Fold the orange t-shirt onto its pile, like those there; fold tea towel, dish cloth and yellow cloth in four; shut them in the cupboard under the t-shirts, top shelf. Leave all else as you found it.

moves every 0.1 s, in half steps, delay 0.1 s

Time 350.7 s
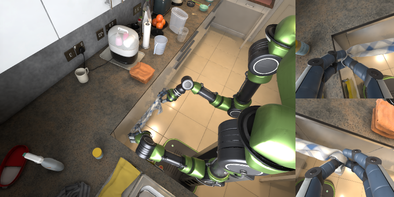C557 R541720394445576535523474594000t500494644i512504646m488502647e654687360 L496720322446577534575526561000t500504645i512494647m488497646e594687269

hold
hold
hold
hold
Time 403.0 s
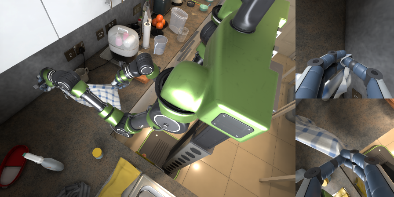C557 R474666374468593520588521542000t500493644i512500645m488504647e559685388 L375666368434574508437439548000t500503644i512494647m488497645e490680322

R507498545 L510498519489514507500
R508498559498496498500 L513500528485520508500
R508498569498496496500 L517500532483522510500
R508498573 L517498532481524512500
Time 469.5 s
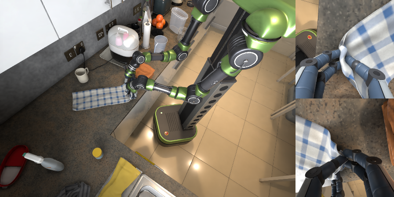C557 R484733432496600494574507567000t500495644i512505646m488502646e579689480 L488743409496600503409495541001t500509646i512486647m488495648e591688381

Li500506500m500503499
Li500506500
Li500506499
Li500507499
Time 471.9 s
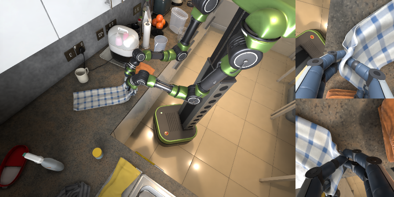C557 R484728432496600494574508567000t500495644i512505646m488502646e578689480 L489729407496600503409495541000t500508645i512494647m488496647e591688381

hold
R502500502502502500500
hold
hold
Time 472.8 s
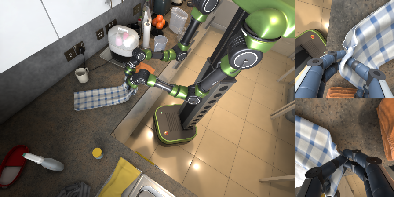C557 R484726432496600494574507567000t500495644i512505646m488502646e578689480 L489727407496600503409495541000t500508645i512494647m488496647e591688381

R534458506502494502500 L534456506500508504500
R536456506502494502500 L536454506502508504500
R536458506502494500500 L535454508502508502500
R534456506500494500500 L533454508500506502500
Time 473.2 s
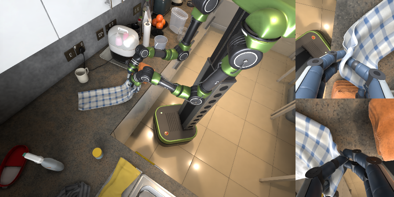C557 R489719433494600494571508569000t500495644i512505646m488502646e581689481 L495720408494600503411493545000t500508645i512494647m488496647e595689381

R532454505500494500500 L531454507500506502500
R530454505500494502500 L529452507500506502500
R530452505502494502500 L528450505500506502500
R528450505502494502500 L528448505500506502500
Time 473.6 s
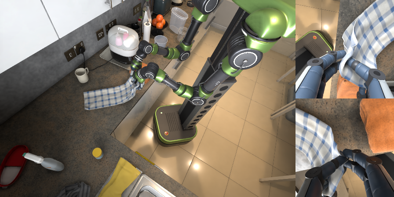C557 R495711433494600494569509572000t500495644i512505646m488502646e584690482 L500712410492600504413491548000t500508645i512494647m488496647e598689380

R526448505 L528450503500506502500
R524450505500496500500 L526450505
R518452502500496500500 L520452502500504500500
R510456501500496502500 L510454501
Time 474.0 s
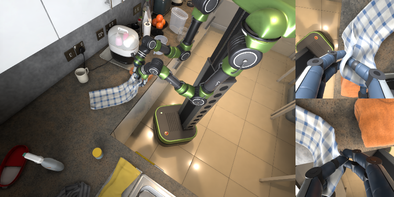C557 R499703434493600494567509574000t500495644i512505646m488502646e584690482 L504703411491600504415490551000t500508645i512494647m488496647e598689380

R496460500 L496460500
R484466498500500500500 L482466498500500502500
R468474495500502500500 L468474495500498502500
R458482493500504500500 L459480491500496500500
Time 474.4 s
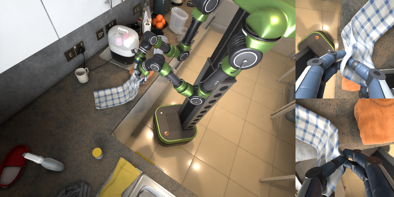C557 R499695434492599493565510575000t500495644i512505646m488502646e581689481 L504696411491599504415490552000t500508645i512494647m488496647e595689381

R453490493500506500500 L453490491500494500500
R451498493 L451496491500494500500
R451504493500504500500 L451504491500494500500
R451510493500504500500 L451508491
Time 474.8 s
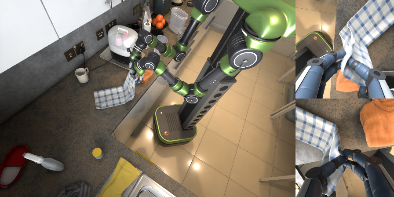C557 R491693433493600493567510573000t500495644i512505646m488502646e573688477 L496693409491599504414490549000t500508645i512494647m488496647e587687382

R451512493500504500500 L451512491500496500500
R451516491500504502500 L451514491500494502500
R451516491500504502500 L451516491500494502500
R451518493500504502500 L453518491502494502500
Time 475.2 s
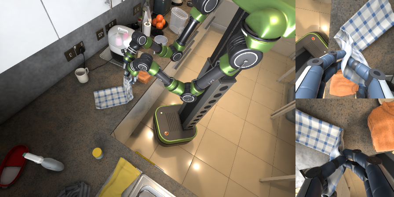C557 R481696431493600494569510572000t500495644i512505646m488502646e567686475 L486696408491600503412491547000t500508645i512494647m488496647e581685383

R453520493500504500500 L455520491
R456524493500504500500 L457524491500496500500
R460528494 L459528491500496500500
R462534494500504502500 L460532494
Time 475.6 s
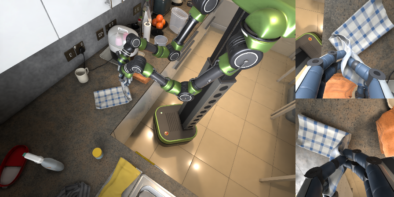C557 R472699430493600494571509570000t500495644i512505646m488502646e561684474 L478699406491599504411490544000t500508645i512494647m488496647e576683383

R462536494 L462536494500498502500
R464538494500504502500 L464536494500498502500
R464536494 L465538492500496502500
R464536494500502500500 L465538492
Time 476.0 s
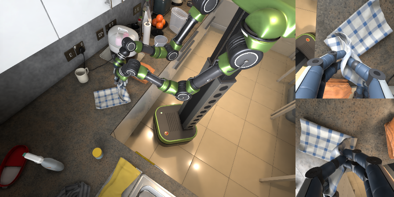C557 R465706428493600494572510569000t500495644i512505646m488502646e558683473 L470706405491600503410490543000t500508645i512494647m488496647e572681383

R464538494500502500500 L467540492
R466542494 L469540493
R470542497500502502500 L470542495
R472544497 L472544495
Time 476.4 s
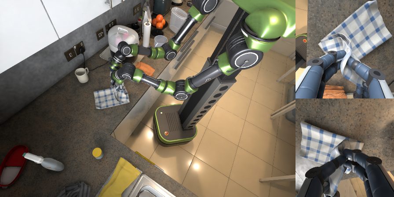C557 R459713427493600494573509568000t500495644i512505646m488502646e554681472 L464713404491600503409490541000t500508645i512494647m488496647e568680383

R474544497 L474546495
R476544497 L476544495
R480536498 L480536496
R486528498 L486528496500498500500
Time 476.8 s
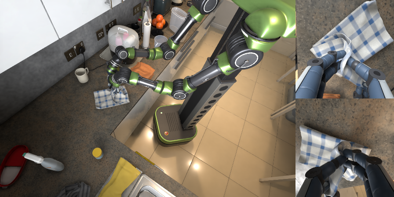C557 R453721426493600494573510568000t500495644i512505646m488502646e551680471 L458721403491600503409490541000t500508645i512494647m488496647e565678383

R494514499 L494514497
hold
hold
R502498500
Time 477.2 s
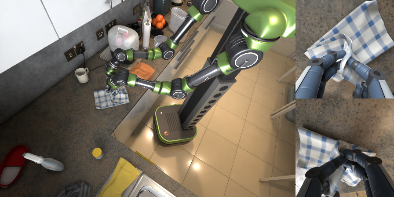C557 R451725426493600494573510567000t500495644i512505646m488502646e550679471 L456725402491600503409490540000t500508645i512494647m488496647e563677383

hold
hold
R496498496 L498498496
R491496491500498500500 L495496491500498502500
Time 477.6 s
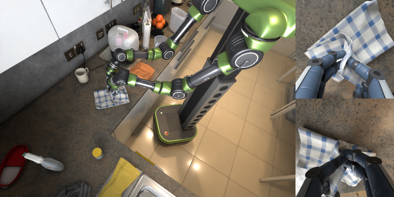C557 R451725426492599494573510567000t500495644i512505646m488502646e550679471 L456725402491600503409490540000t500508645i512494647m488496647e564677383

R484494484500496502500 L490494485
R478494479500494502500 L486494480500496504500
R475494475500494504500 L482494478500494504500
R473492475498494504500 L480494478500494504500
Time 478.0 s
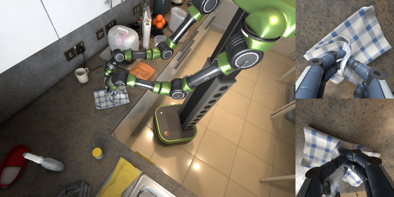C557 R448725423492599493571511569000t500495644i512505646m488502646e547677469 L454724400489599503409489539000t500508645i512494647m488496647e562676382

R473494475498494504500 L480492478500494504500
R473494475498494502500 L480492478500496504500
R473498475500494504500 L480496480498496504500
R472500477 L478500479497498506500
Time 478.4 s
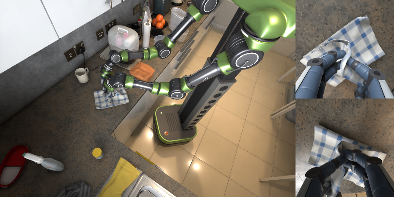C557 R442724418491599492568513572000t500495644i512505646m488502646e542673467 L450724396487599502408487536000t500508645i512494647m488496647e560675381

R472504481497498506500 L474506481497498506500
R472508483497500508500 L474510481499500508500
R471512485497502508500 L472512483497500508500
R471516485497502508500 L473516485497502508500
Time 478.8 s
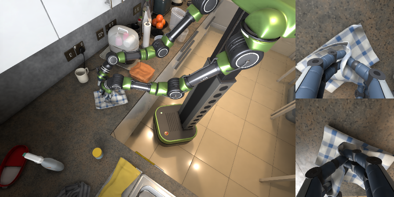C557 R437725415487599491567516573000t500495644i512505646m488502646e537670465 L445725392484599501408484535000t500508645i512494647m488496647e557673380

R471518487497502508500 L471516487497502508500
R473520489497502508500 L473520489497500508500
R473522489497502508500 L475522489497500508500
R477522491 L475522489
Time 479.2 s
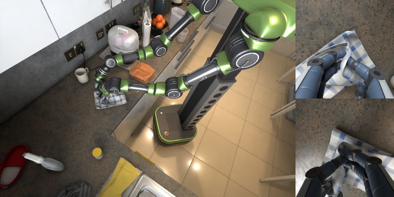C557 R431729412483598489567520571000t500495644i512505646m488502646e533666463 L439729390480598499409481536000t500508645i512494647m488496647e554671380

R481518494499500506500 L481518492500500504500
R486514496 L487514494500500504500
hold
L500502500
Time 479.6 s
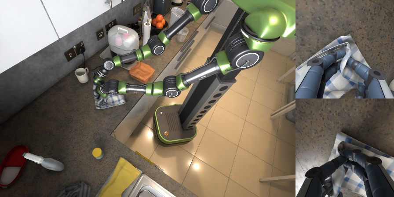C557 R427733411481597489567522571000t500495644i512505646m488502646e529662461 L435732388477597498409479536000t500508645i512494647m488496647e550668380

hold
hold
hold
hold
hold
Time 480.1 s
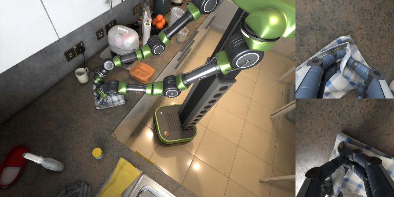C557 R427733411480597489567522571000t500495644i512505646m488502646e529661461 L435733389477597498409479536000t500508645i512494647m488496647e550668380

hold
L504496500
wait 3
R506496503 L506496501
R510494503500500498500 L510494501500500498500
R517492506500500496500 L516490504500500496500
R521490506500500496500 L521490506501500494500
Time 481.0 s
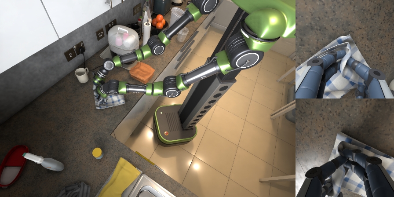C557 R428732411481597488567522571000t500495644i512505646m488502646e529662461 L436732389477597498409479536000t500508645i512494647m488496647e551668380

R525490509503500494500 L525490507503500492500
R525492509503500494500 L525492507503500492500
R525496509503500492500 L523496507503500492500
R525502507503500492500 L523502507503500492500
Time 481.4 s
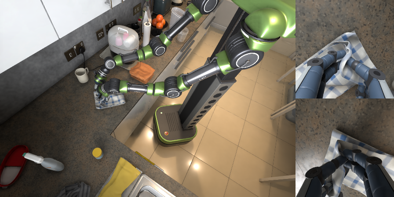C557 R431731412484598489567519571000t500495644i512505646m488502646e532665462 L439731390481598500408482536000t500508645i512494647m488496647e553670380

R523504507503500492500 L523506507503500492500
R523508507503500492500 L523508507503500492500
R521508506503500492500 L521506506501500492500
R517506506 L516504504501500494500
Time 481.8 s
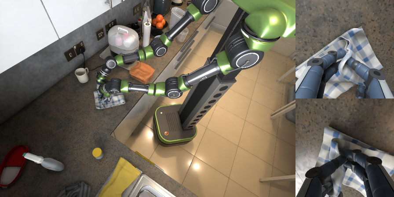C557 R435732413489599491568514572000t500495644i512505646m488502646e534666463 L443732391486599501408486536000t500508645i512494647m488496647e554671380

R510502503
R506500503500500498500 L506500501
R502498500
hold
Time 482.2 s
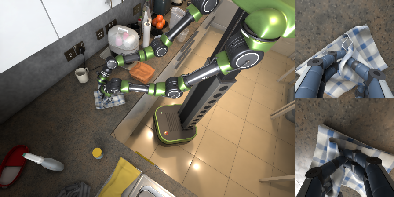C557 R437733414491599492568512572000t500495644i512505646m488502646e534667463 L445733392488599501407489535000t500508645i512494647m488496647e554671380

hold
hold
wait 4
R508490503 L508490501
R515482506 L514480504
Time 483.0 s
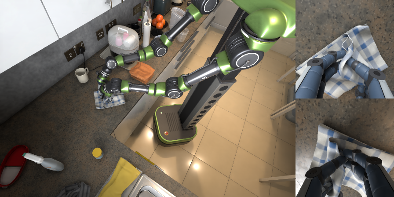C557 R437733414492599492569512572000t500495644i512505646m488502646e534667463 L445733392488599501407489535000t500508645i512494647m488496647e554671380

R525468509 L525468507
R533456510 L533458510
R537450512 L537450510500502500500
R539450512 L539450512
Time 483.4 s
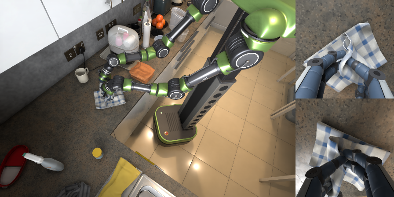C557 R441727415491599491569512572000t500495644i512505646m488502646e538670464 L449727393488599501407488536000t500508645i512494647m488496647e558674380

R539450512 L539450512
R539452512502498500500 L539452512
R539454512 L539452512
R541454515 L541454513502502498500
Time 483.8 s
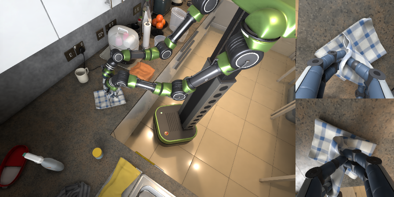C557 R448719417491599492568512572000t500495644i512505646m488502646e544675467 L456719395488599502408488536000t500508645i512494647m488496647e564677381

R545456515500498498500 L545456513
R547458515 L547458515500504498500
R547460515 L549460515
R548462517 L549462515500504498500
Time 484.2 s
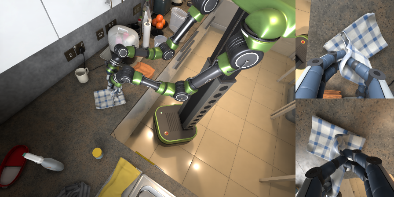C557 R455711420491599492567512573000t500495644i512505646m488502646e550678469 L463711397489599502408489538000t500508645i512494647m488496647e569680381

R548462517502500498500 L549462515500504498500
R548462517502498496500 L548462517500504498500
R548462517 L548462517
R548466517 L548466517500504498500
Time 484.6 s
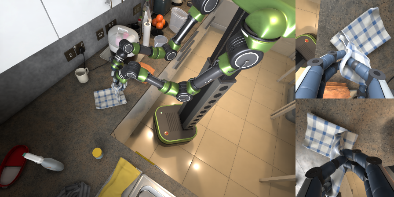C557 R464704423492599492567511573000t500495644i512505646m488502646e555681470 L471704400489599502409489540000t500508645i512494647m488496647e573682382

R550470520 L550468518500504498500
R552474520500498498500 L554472518500506498500
R556478520 L556478518500506500500
R558482520500496500500 L556482520500506500500
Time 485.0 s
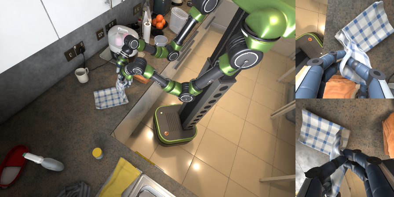C557 R472699426493599492567511574000t500495644i512505646m488502646e560683472 L480699404490599503410490542000t500508645i512494647m488496647e578684382

R558486520 L558486520498506500500
R558488522 L558486520498508500500
R558488522502498498500 L560486521
R556488522 L556486520500506500500
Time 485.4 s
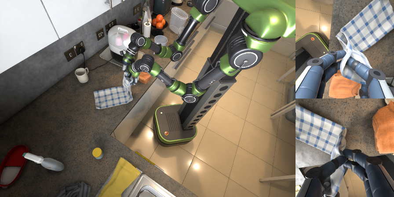C557 R482697430493599492565511575000t500495644i512505646m488502646e567686475 L490697407490599502412490546000t500508645i512494647m488496647e584686382

R546490517502498500500 L548490517500506498500
R535492514500498500500 L537492512
R521494508 L521494506
R510498503
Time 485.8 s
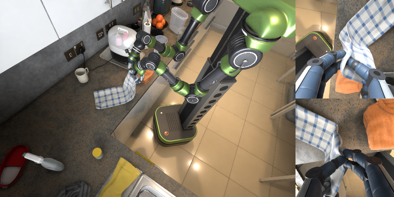C557 R490695433493599492564511576000t500495644i512505646m488502646e573688478 L498695410490599503413490548000t500508645i512494647m488496647e589687382

hold
hold
hold
hold
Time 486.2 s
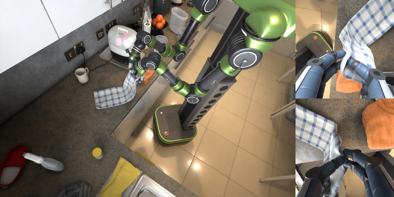C557 R491695433493599492564510576000t500495644i512505646m488502646e573688478 L498695410491600503413490548000t500508645i512494647m488496647e590688382

R496500498 L496500498
R487500494 L487502494
R471504489500502500500 L473504489500498500500
R460506483 L462504484500494500500
R454506481500504500500 L456506481
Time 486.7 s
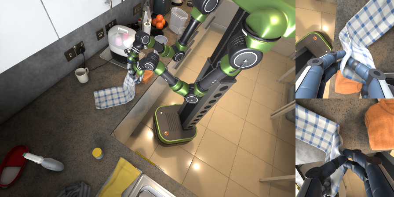C557 R487696432493599492565510575000t500495644i512505646m488502646e571687477 L495695409491600503413490548000t500508645i512494647m488496647e588687382

R454506479 L454508481500494502500
R454508479 L454508481500494502500
R456510481500502500500 L456510481500494502500
R458514483 L458512483500494500500
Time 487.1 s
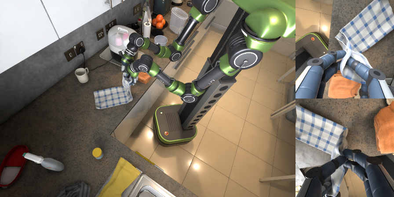C557 R478697428494600492566510575000t500495644i512505646m488502646e565685474 L486697406490600502411490544000t500508645i512494647m488496647e583686383

R458518483500504500500 L460518483
R460522483 L460522483500496500500
R462524484 L462526484502496502500
R463528486 L463528486
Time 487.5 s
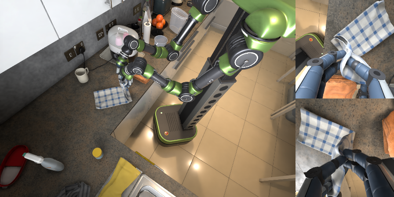C557 R471701425494600493567509573000t500495644i512505646m488502646e559683472 L479701403491600502410491542000t500508645i512494647m488496647e578684382

R463530486500502502500 L463530486500496502500
R463530486 L463530486
R463532486 L463530486500496500500
R463532486 L463530486
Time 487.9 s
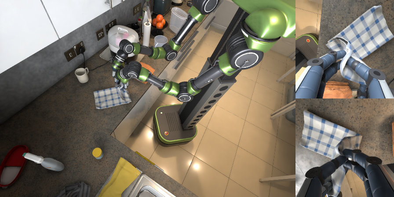C557 R464706422494600493568509573000t500495644i512505646m488502646e555681471 L472706400490600502409490540000t500508645i512494647m488496647e574683382

R463532488 L463532486
R463532488 L465534486500498502500
R465534488500502502500 L465534488500496502500
R467534488 L467534488
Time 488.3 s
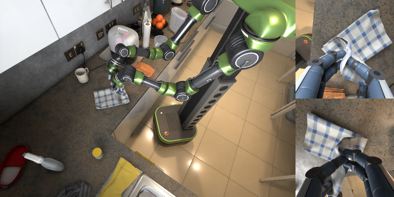C557 R457713420494600493568509573000t500495644i512505646m488502646e551679469 L465712398490600502408490538000t500508645i512494647m488496647e570681381

R469536489 L467534488500498504500
R469536489500500502500 L467536488
R469536489500500504500 L469538489500498502500
R469538491 L469536489500498502500
